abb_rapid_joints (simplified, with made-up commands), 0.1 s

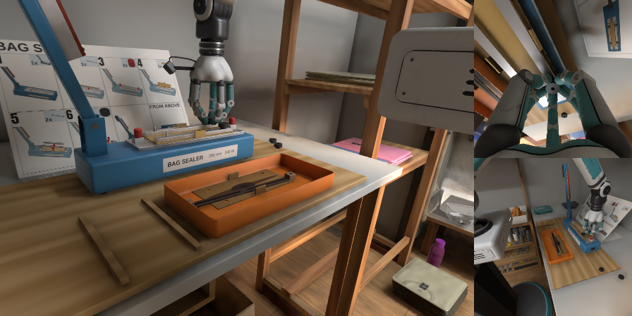R joints -8 44 93 0 44 87, 634 85 111, 0 0 -100, 20 -98 0, 18, tips 0 -17 145, 17 -5 145, 10 14 145, -10 14 145, -17 -5 146. Torso joints 785. Base. Camera 33 494 264, 72 -61 -33, -63 -78 6
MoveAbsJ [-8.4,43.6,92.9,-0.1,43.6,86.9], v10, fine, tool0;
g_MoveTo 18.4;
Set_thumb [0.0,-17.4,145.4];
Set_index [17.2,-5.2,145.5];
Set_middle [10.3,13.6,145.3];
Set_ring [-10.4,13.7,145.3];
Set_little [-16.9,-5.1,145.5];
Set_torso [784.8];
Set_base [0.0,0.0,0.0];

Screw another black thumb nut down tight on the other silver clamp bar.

MoveAbsJ [-8.4,43.7,92.7,0.0,43.9,113.8], v10, fine, tool0;
g_MoveTo 3.8;
Set_thumb [0.0,-8.9,140.6];
Set_index [4.2,-1.0,137.9];
Set_middle [1.4,4.6,139.3];
Set_ring [-3.3,4.1,138.7];
Set_little [-3.8,-5.1,138.5];
Set_base [-0.1,0.2,0.0];
